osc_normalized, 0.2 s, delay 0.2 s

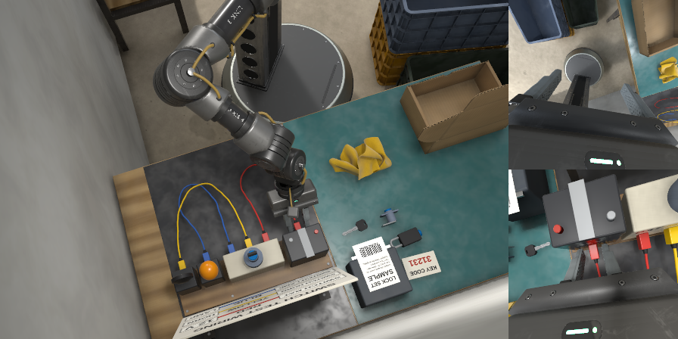R 265 -745 60, 31 -41 -86, -79 -61 0, 32. L 384 -44 371, 0 0 -100, 0 -100 0, 110. Base. Camera 309 -1034 1301, -15 30 -94, 94 34 -4

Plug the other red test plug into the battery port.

[-0.060, 0.069, 0.156, -0.001, -0.013, -0.001, 0.22, 0.000, 0.000, 0.000, 0.000, 0.000, 0.000, -1.00, 0.000, 0.000, 0.000]
